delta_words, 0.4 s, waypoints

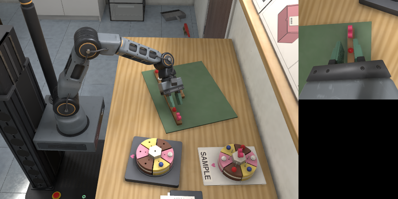R 116 927 877, 29 71 -65, -92 1 -40, 27. Base. Camera 1002, 0 72 70, 100 0 0

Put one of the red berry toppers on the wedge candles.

R down 32 near 1 tipaway 0 B500500500
